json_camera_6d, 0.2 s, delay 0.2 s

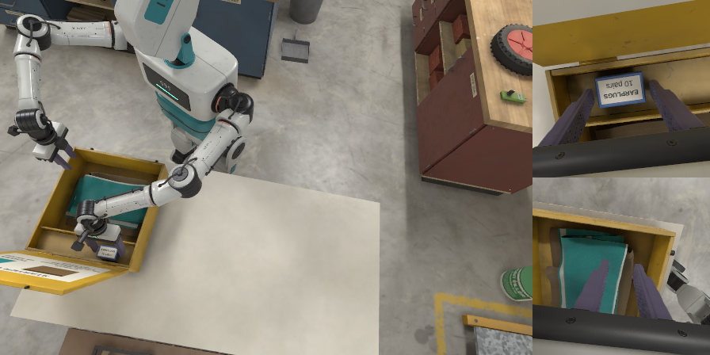R -720 -60 1186, -11 41 90, 16 -89 43, 38. L -568 263 1167, -14 61 78, -98 -18 -3, 87. Base. Camera 1330, 11 -41 -90
{"right": {"position": [-0.720, -0.060, 1.186], "rotation": [-0.982, -0.188, -0.030, 0.158, -0.891, 0.426], "gripper": 0.038}, "left": {"position": [-0.568, 0.263, 1.167], "rotation": [-0.120, 0.768, -0.629, -0.983, -0.182, -0.034], "gripper": 0.087}, "base": [0.000, 0.000, 0.000]}

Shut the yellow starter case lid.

{"right": {"position": [-0.720, -0.060, 1.186], "rotation": [-0.982, -0.188, -0.030, 0.158, -0.891, 0.426], "gripper": 0.038}, "left": {"position": [-0.567, 0.262, 1.165], "rotation": [-0.119, 0.768, -0.630, -0.983, -0.181, -0.034], "gripper": 0.087}, "base": [0.000, 0.000, 0.000]}
